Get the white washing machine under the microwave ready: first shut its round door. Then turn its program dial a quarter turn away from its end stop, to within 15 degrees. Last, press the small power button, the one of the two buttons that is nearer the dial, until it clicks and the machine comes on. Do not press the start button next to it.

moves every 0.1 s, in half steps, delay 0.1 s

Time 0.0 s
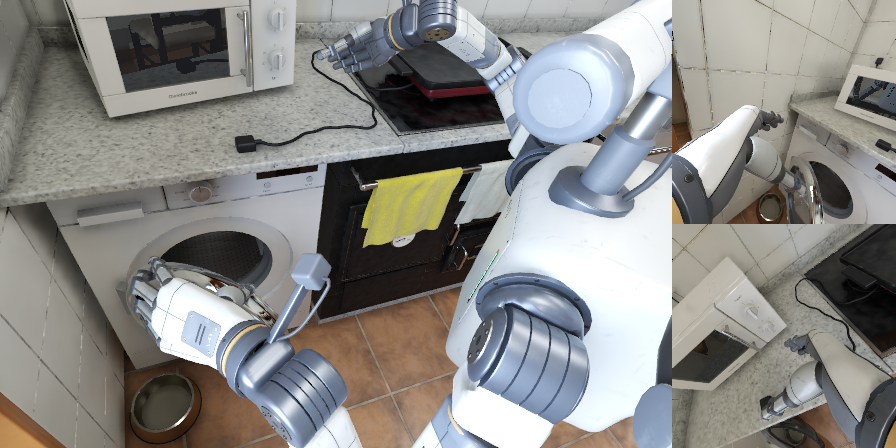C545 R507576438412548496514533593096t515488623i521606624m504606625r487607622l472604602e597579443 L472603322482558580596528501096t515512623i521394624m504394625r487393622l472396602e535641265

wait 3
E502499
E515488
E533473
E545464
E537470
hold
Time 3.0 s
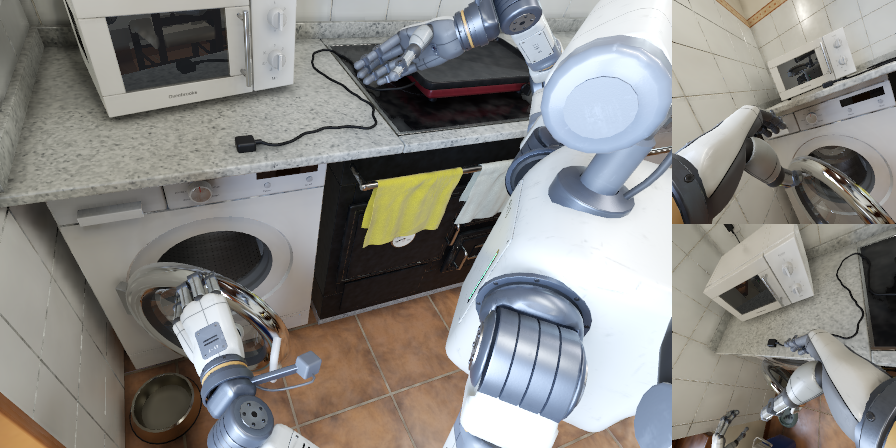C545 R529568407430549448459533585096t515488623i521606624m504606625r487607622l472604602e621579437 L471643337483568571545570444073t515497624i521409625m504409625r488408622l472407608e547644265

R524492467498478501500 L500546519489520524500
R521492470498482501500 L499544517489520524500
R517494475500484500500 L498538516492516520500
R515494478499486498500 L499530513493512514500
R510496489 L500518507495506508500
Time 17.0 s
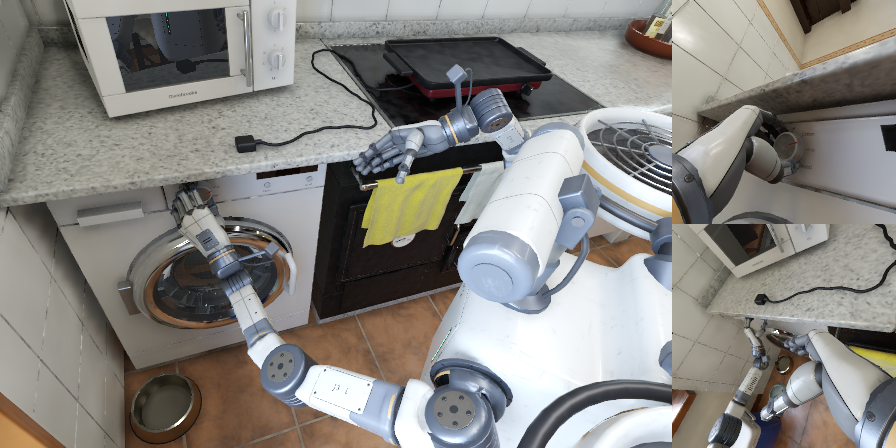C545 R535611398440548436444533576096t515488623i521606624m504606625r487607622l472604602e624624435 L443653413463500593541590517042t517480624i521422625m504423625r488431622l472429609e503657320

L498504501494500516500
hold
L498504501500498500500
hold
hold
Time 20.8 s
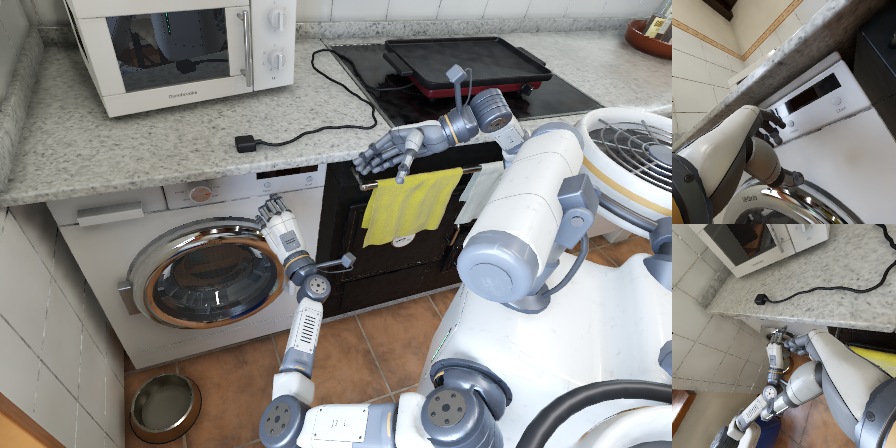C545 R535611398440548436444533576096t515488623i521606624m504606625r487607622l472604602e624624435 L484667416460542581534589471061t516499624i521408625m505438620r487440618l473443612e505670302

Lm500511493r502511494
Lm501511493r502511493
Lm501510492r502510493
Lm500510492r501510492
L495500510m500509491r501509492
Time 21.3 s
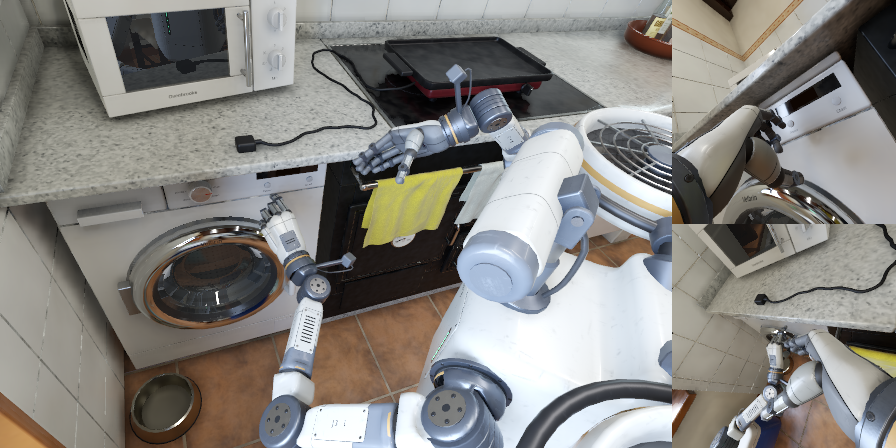C545 R535611398440548436444533576096t515488623i521606624m504606625r487607622l472604602e624624435 L484667416460542581534589471053t516499624i521408625m505455609r490457608l476451610e505670302

L488500522m500508491r500509491
L486500526m500508490r501508491
L488500525m500507490r501507491
L489500524m500506490r502507490
L492500520m500504491r501506490
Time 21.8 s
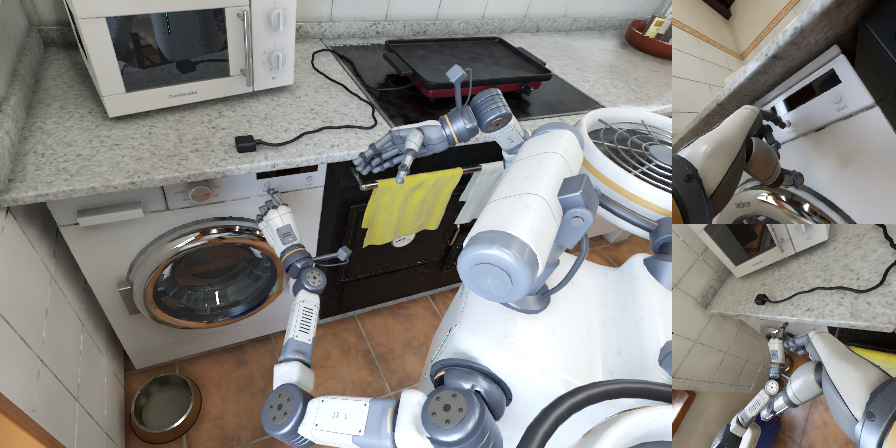C545 R535611398440548436444533576096t515488623i521606624m504606625r487607622l472604602e624624435 L481667422460542581534589471047t516499624i521408625m505467594r491470594l476451610e506669309

L493500519m500502493r501504492
L492502517m500501494r500501494
L492506517m500500495r500500496
Lm500499496r500499496
Lm500499496r500499496
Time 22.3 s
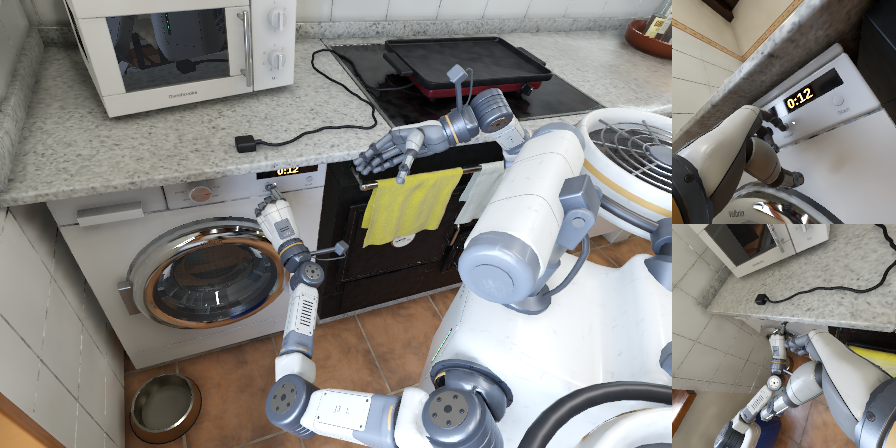C545 R536611398440548436444533576096t515488623i521606624m504606625r487607622l472604602e624624435 L480665424459539582533590473042t516499624i520414625m505470584r491474583l476451610e506669311

Lm500498496r500499496
L496510512t499494500i502499501m500495508r499495508l497488502
L501510494t499506500i502486500m499463539r496461538l496455497
L510510472493498497500t500513499i502479499m499432545r496430543l496448492
L521506448493494493500i502480497r498435530l496460492
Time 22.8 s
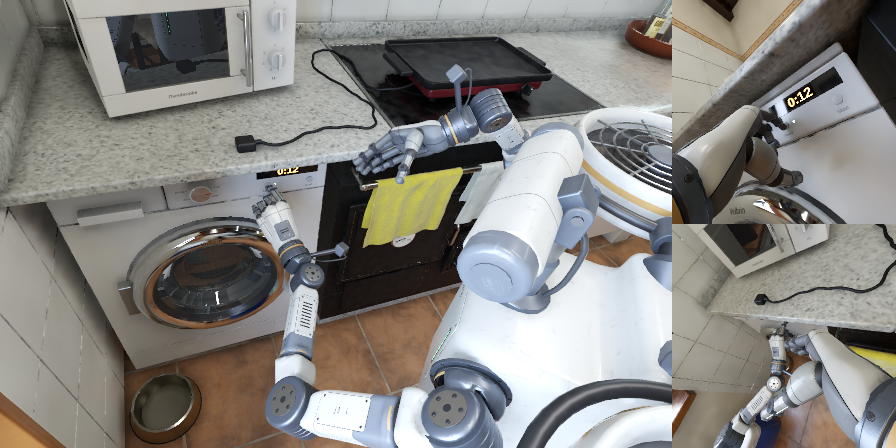C545 R535611398440548436444533576096t515488623i521606624m504606625r487607622l472604602e624624435 L481666422459541581534590472068t515504625i521402626m505439618r488442616l472415611e506669308

L527508432492488484500t500509498i500491498r500459507l501484494
L526510433489482476500t500503499i499500500m500482499r500482498l500493496
L524512439487480473500r500489498l501496497
L522512445488480474500
L521510448488480474500
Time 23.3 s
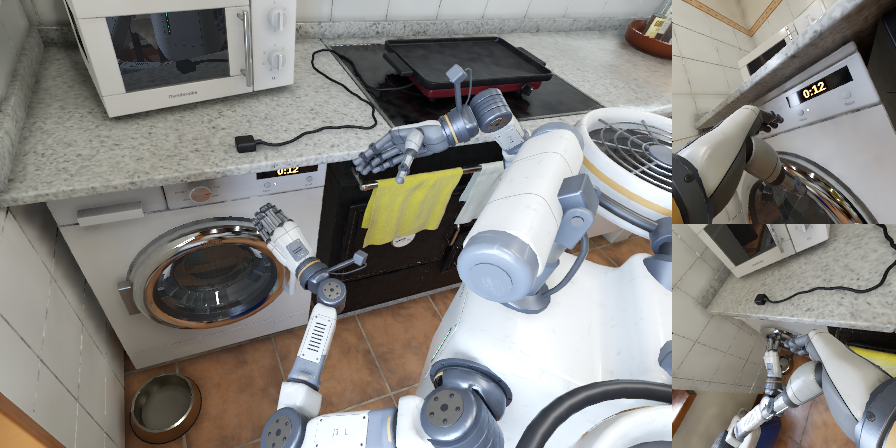C545 R535611398440548436444533576096t515488623i521606624m504606625r487607622l472604602e624624435 L488670404457557570556578471096t515512623i521394624m504394626r488394622l473399604e506673297

L516508456490482478500
L514508462491486482500
L507504478495492489500
hold
hold
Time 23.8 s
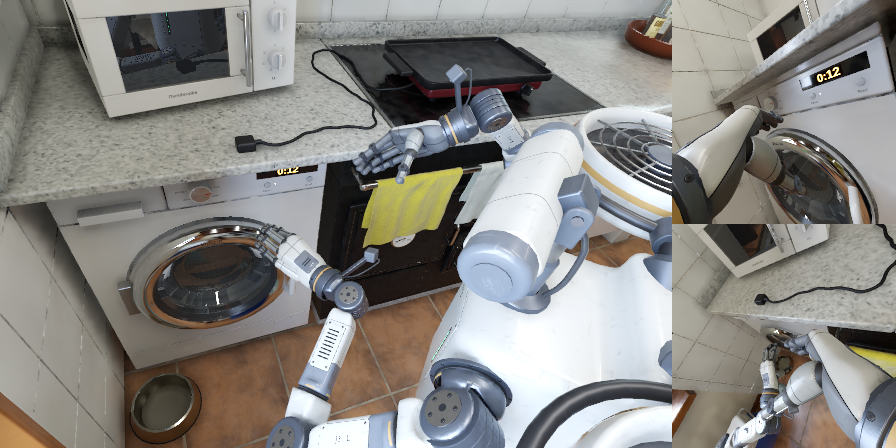C545 R535611398440548436444533576096t515488623i521606624m504606625r487607622l472604602e624624435 L491672396459567562569567473096t515512623i521394624m504394625r488393622l473399604e508675296

hold
hold
hold
hold
hold
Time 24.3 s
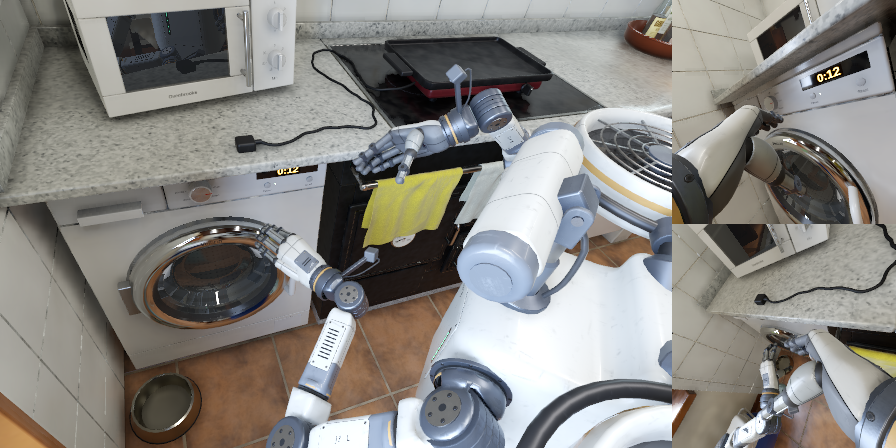C545 R535611398440548436444533576096t515488623i521606624m504606625r487607622l472604602e624624435 L491672396459567562569567473096t515512623i521394624m504394625r488393622l473399604e508675296

hold
hold
hold
hold
hold
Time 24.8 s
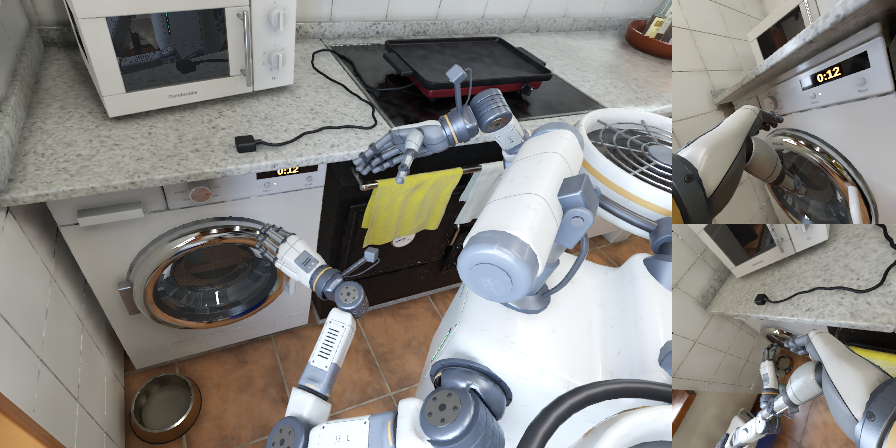C545 R535611398440548436444533576096t515488623i521606624m504606625r487607622l472604602e624624435 L491672396459567562569567473096t515512623i521394624m504394625r488393622l473399604e508675296

done
